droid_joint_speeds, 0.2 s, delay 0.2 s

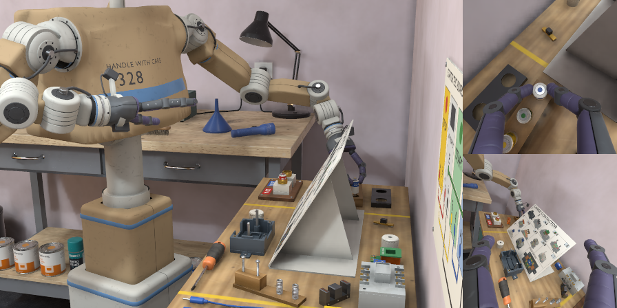R joints -10 45 25 143 -57 19 134, 296 -169 365, 37 92 -14, 87 -29 39, 126, tips 0 -74 146, 0 74 147. L joints 24 46 -6 59 -64 -9 114, 484 446 75, 55 -38 -75, -57 -82 0, 16, tips 0 17 146, 0 -16 146. Torso joints 584. Base. Camera 1001 -1089 578, -50 83 -26, 86 52 -2

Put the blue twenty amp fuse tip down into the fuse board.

[-0.01, 0.00, 0.01, 0.01, 0.00, 0.00, 0.00, 0.00, 0.000, 0.000, 0.000, 0.000, 0.000, 0.000, -1.05, 0.11, 0.78, 1.28, 0.08, -0.25, 0.88, 0.99, 0.000, 0.000, 0.000, 0.000, 0.000, 0.000, 0.000, 0.000, 0.000, 0.00]
